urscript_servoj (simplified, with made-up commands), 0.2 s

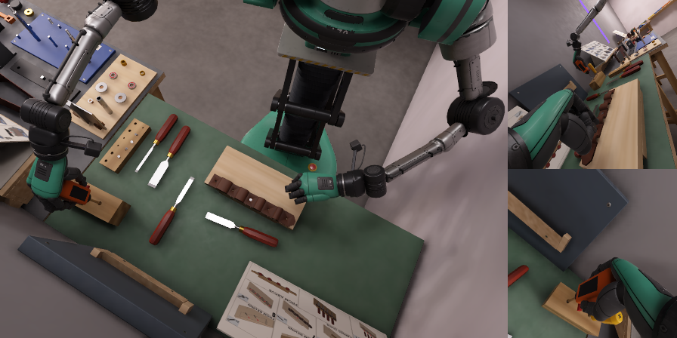R joints 78 65 -76 63 79 -51 8, 604 -518 1021, 1 0 -100, 99 -15 1, 38, tips 16 19 124, 20 70 126, 3 74 126, -13 66 122, -28 66 109. L joints 33 42 -53 103 97 -35 -54, 430 -9 928, 13 -48 -87, -22 84 -50, 0, tips 21 -44 81, 18 -46 124, 6 -44 74, -10 -40 66, -22 -39 60. Torso joints 337. Base. Camera 679 -83 1732, -33 -5 -94, -25 97 4
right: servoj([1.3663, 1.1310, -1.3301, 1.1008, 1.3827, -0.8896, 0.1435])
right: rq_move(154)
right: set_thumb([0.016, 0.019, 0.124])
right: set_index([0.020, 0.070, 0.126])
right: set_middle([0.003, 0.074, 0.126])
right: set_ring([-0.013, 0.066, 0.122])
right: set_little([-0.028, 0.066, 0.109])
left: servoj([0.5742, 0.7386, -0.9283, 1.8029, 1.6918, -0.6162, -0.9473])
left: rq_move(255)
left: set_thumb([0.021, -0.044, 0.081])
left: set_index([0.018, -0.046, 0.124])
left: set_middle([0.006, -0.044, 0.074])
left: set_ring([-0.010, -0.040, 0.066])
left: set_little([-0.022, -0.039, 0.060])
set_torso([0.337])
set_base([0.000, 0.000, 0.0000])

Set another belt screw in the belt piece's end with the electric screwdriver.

right: servoj([1.4215, 1.1255, -1.3026, 1.0935, 1.3795, -0.9803, 0.1286])
right: rq_move(193)
right: set_thumb([0.017, 0.057, 0.110])
right: set_index([0.020, 0.042, 0.115])
right: set_middle([0.004, 0.059, 0.121])
right: set_ring([-0.012, 0.062, 0.121])
left: servoj([0.5739, 0.7377, -0.9288, 1.8018, 1.6915, -0.6160, -0.9477])
left: set_index([0.017, -0.047, 0.125])
left: set_ring([-0.009, -0.040, 0.066])
set_base([0.000, 0.000, 0.0005])
